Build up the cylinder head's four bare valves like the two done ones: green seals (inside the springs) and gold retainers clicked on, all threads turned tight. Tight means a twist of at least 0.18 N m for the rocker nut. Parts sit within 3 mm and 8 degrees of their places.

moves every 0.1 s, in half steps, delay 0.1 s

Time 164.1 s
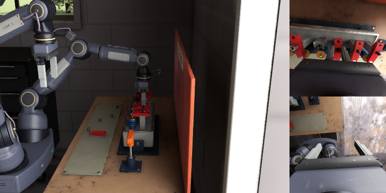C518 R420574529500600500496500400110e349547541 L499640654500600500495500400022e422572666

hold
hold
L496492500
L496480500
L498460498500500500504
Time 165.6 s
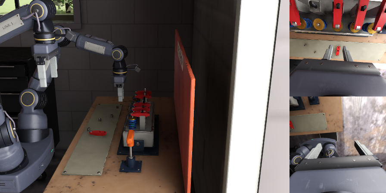C518 R420574529500600500496500400110e349547541 L468635654501600500492500400033e395555674

L411576500
L422582500498504500500
L432588499
L446584500500502500500
L466572500500504502500
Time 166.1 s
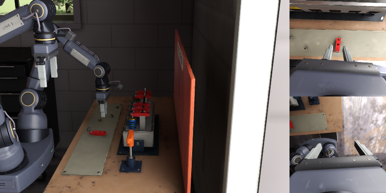C518 R420574529500600500496500400110e349547541 L447656654501600500489500401033e386553677

L480554500
L490536499500502500500
L496518500500502498500
L498510500500504500500
L498504500
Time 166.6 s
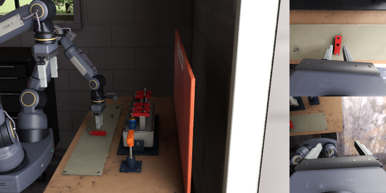C518 R420574529500600500496500400110e349547541 L442669654500600500486500401033e392555676

hold
hold
L498512500
L498526500
L498532500
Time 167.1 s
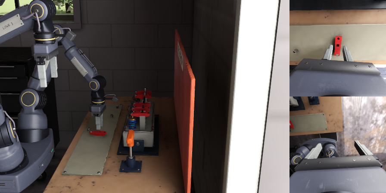C518 R420574529500600500496500400110e349547541 L443671654500600500485500401033e393555676

L498530500
L498520500
L498510498
L496504498
hold
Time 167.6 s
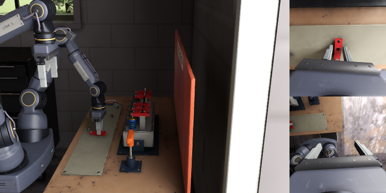C518 R420574529500600500496500400110e349547541 L443677654500600500485500401033e399557675

hold
L500498500500500500467
hold
L498500500
hold
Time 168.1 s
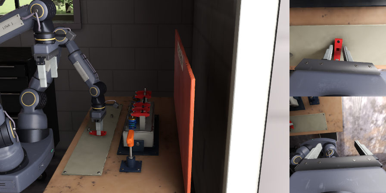C518 R420574529500600500496500400110e349547541 L443678653500600500485500401033e399558675

hold
hold
hold
hold
hold
hold
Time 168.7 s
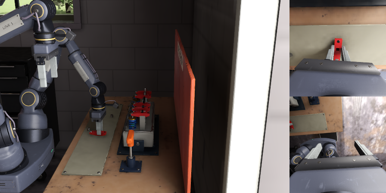C518 R420574529500600500496500400110e349547541 L442678654500600500485500401022e399558675

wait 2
L498486500
L498470500
L500450500
L504432502
L517416504
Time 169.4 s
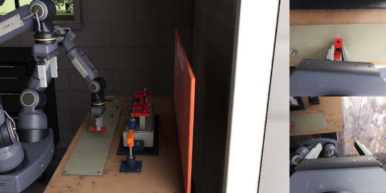C518 R420574529500600500496500400110e349547541 L443670654500600500485500401022e394556676

L529406509500498500500
L548404515500496500500
L558412518500496500500
L569424521500496500500
L575430522
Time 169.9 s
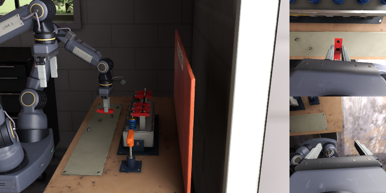C518 R420574529500600500496500400110e349547541 L454647657500600500487500401022e386553677

L581434525502496500500
L585440525
L589446527500496498500
L591454526500496498500
L596460530500496498500
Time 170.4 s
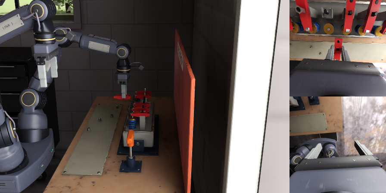C518 R420574529500600500496500400110e349547541 L477631664500600500491500400022e399557675

L596468528
L581482525502496498500
L562496519502496498500
L538508512500496498500
L519514506500496498500
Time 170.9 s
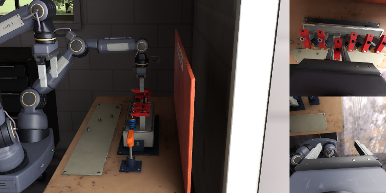C518 R420574529500600500496500400110e349547542 L498627670500600500494500400022e418570671

L506516501
L500514500
L498512500
L498510500
L498506498
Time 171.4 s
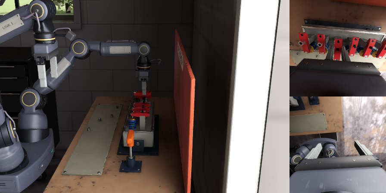C518 R420574529500600500496500400110e349547542 L500631671500600500495500400022e421572671

L496504498
L496504500
L498506500
hold
hold
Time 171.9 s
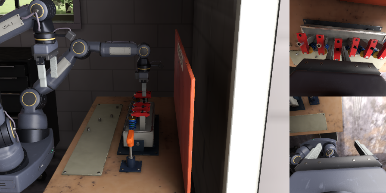C518 R420574529500600500496500400110e349547542 L500633670501600500495500400022e421572671

hold
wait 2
L496510500
L498522500
L498526500
L498526498
